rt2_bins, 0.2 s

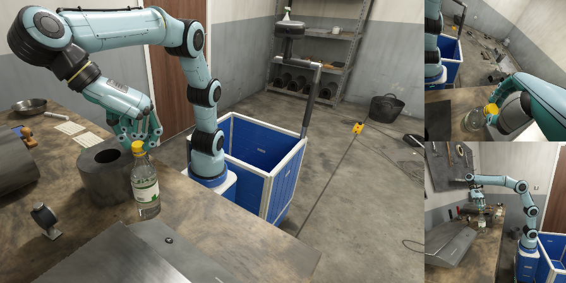R 723 179 228, 0 0 -100, -73 68 0, 22, tips 18 35 148, 29 74 149, 7 75 149, -12 51 67, -26 50 61. Camera 993 611 532, -67 -52 -53, -62 78 1

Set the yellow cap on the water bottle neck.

0 128 128 122 128 128 128 239 128 128 128 128 128 128 128 128 128 128 128 128 128 128 128
